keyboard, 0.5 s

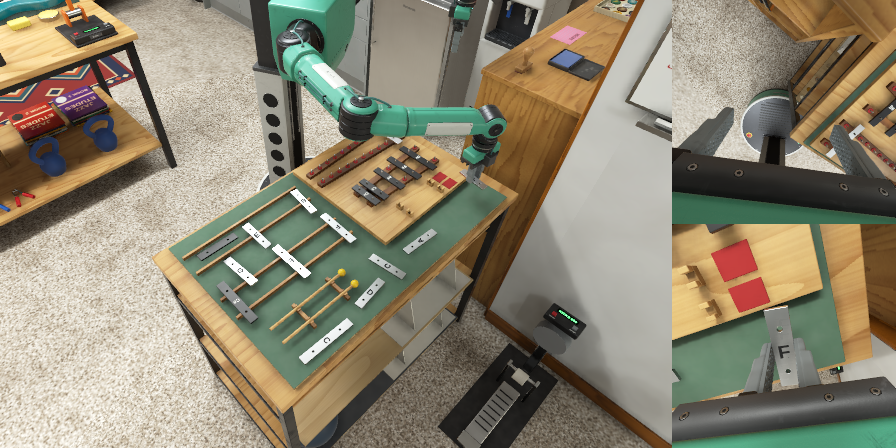R 428 968 1029, 1 100 0, 82 0 58, 23. L 408 744 1458, 0 100 0, -33 0 -94, 110. Base. Camera 1054, 0 76 65, 100 0 0

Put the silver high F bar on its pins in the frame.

R> a92 r4 w8 e29 x8 L> s1
